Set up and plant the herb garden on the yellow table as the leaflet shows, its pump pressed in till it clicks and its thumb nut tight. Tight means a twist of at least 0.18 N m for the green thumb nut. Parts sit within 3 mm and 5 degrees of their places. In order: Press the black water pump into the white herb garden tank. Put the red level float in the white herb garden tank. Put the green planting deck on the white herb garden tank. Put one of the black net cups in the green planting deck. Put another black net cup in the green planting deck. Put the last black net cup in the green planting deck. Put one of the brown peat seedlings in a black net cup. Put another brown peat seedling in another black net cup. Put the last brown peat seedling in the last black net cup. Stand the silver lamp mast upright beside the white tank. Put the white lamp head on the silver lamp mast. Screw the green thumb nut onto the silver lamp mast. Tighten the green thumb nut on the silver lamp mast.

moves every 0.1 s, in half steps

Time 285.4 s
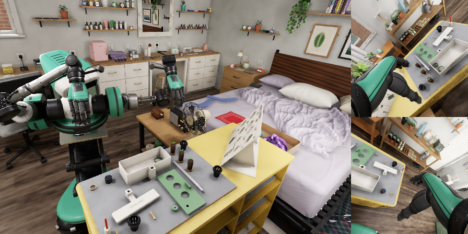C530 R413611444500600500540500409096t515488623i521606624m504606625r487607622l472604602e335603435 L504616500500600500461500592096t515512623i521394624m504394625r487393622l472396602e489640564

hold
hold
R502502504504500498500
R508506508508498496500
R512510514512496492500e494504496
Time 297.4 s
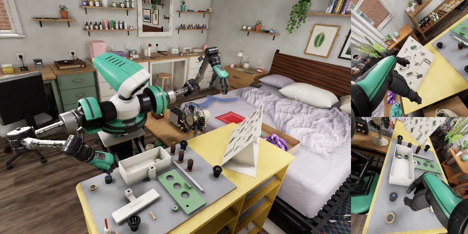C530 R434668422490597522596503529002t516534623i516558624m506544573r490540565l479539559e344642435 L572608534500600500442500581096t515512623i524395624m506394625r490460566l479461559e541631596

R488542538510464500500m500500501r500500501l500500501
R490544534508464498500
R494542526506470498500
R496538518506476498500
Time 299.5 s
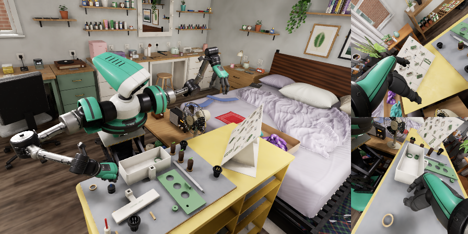C530 R436681422487596527589499545009t515530624i516564625m506544574r490540566l478539560e349646431 L572608534500600500442500581096t515512623i524395624m506394625r490460566l479461559e541631596

R518500464498520500500
R510500480498512500500
hold
hold
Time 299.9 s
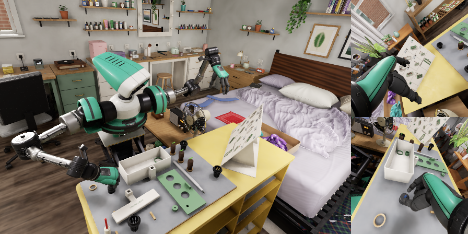C530 R440680415491596527594499534009t515530624i516564625m506544574r490540566l478539560e350647430 L572608534500600500442500581096t515512623i524395624m506394625r490460566l479461559e541631596

hold
hold
R500510502502498500500
R500518502
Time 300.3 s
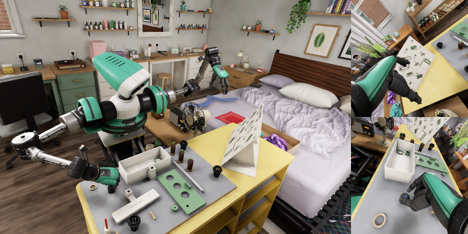C530 R440681415491596528594499534009t515530624i516564625m506544574r490540566l478539560e350647430 L572608534500600500442500581096t515512623i524395624m506394625r490460566l479461559e541631596

R500522500
R500520500
R500514500
R500506500
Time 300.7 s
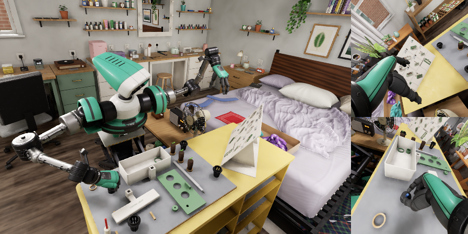C530 R440685415491596528594499535009t515530624i516564625m506544574r490540566l478539560e350648430 L572608534500600500442500581096t515512623i524395624m506394625r490460566l479461559e541631596

R500502500
hold
Rt500502500i500499500
Rt500504500i500496500
hold
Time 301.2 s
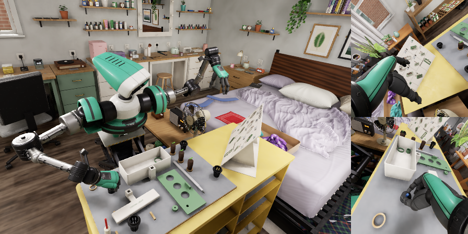C530 R440686415491596528594499535008t515531624i516563625m506544574r490540566l478539560e350648430 L572608534500600500442500581096t515512623i524395624m506394625r490460566l479461559e541631596

Rt500504500i500496500
Rt500499500i500495500
Rt500503499i500496499
Rt500507498i501493498m500500497r500501498l501500498
Rr500500497
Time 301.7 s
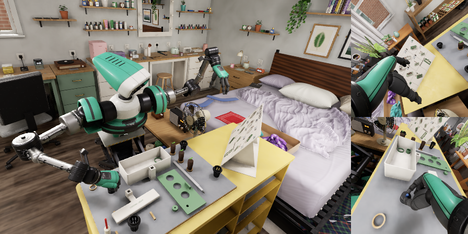C530 R440686415491596528594498535005t515532624i515561626m506544574r490540566l479539559e350648430 L572608534500600500442500581096t515512623i524395624m506394625r490460566l479461559e541631596

Ri501494498m500500497l501500497
Rm500500497r500500497
Rm500500497r500500497l500500498
Rm500500497l500500498
hold
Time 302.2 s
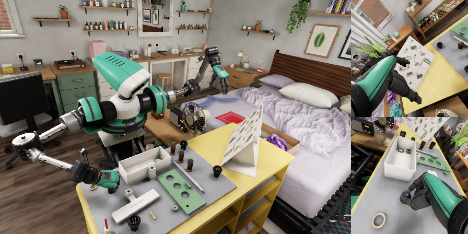C530 R440685415491596528594498535004t515533624i516560625m507544569r490540561l479540555e350648430 L572608534500600500442500581096t515512623i524395624m506394625r490460566l479461559e541631596

Rm500500498r500501499l500501499
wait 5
R498496500
R498476500
R500450502500504500500t501506499i501495499r500501499
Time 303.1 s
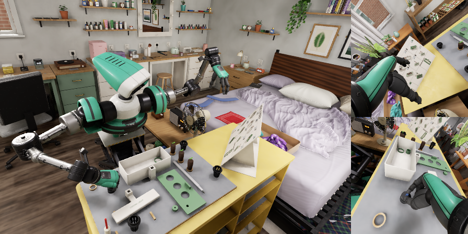C530 R440683415491596528594498535000t515536623i516557624m507544567r490541560l478541555e350647430 L572608534500600500442500581096t515512623i524395624m506394625r490460566l479461559e541631596

R500424502500508500500i501496499m500500499r500501498l500500499
R502408504500510500500t500501500i500498500
R520412522500512500500t500502499i500497499e506478494
R540426542500516500500
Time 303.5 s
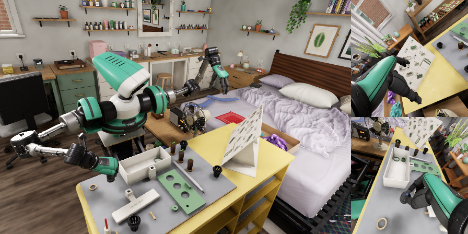C530 R442666418494596528596498528000t515536624i516557625m507544566r490542559l478541554e350644430 L572608534500600500442500581096t515512623i524395624m506394625r490460566l479461559e541631596

R554448558500518500500
R562468568500518500500m500500501r500500501
R568480572500516500500
R570488572500516498500t501504499i501497499
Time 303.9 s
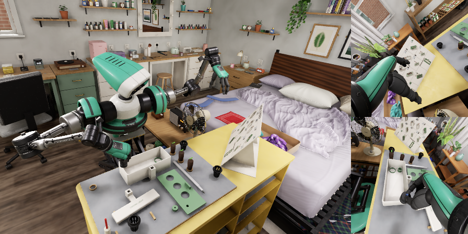C530 R455657432497596529599499515000t515536623i516556624m507544567r490542559l478541554e356642426 L572608534500600500442500581096t515512623i524395624m506394625r490460566l479461559e541631596

R570494574502516498500t501506499i501495499m500500499r500500499l501500499e542494478
R568498574502516498500t501507498i501494498m500501498r500501498e548492478
R568502574500518500500t501507498i501493498m500500497l500501498e556490478
R568504574500518498500t501508498i501492497m500501498r500501498
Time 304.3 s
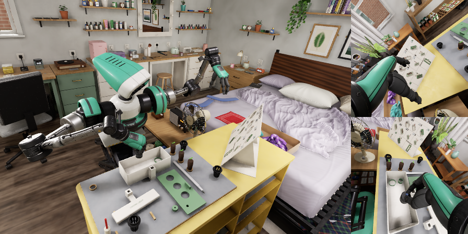C530 R468657446500595530600498505000t515537623i516556625m507544565r490542558l479541553e367641421 L572608534500600500442500581096t515512623i524395624m506394625r490460566l479461559e541631596

R568510574500516498500i501491497m500500498
R568518572500518498500t501509498r499501498
R564532566500518498500t501509497m500500499l500500499
R554546558500518498500t501510497i502491497e568498494
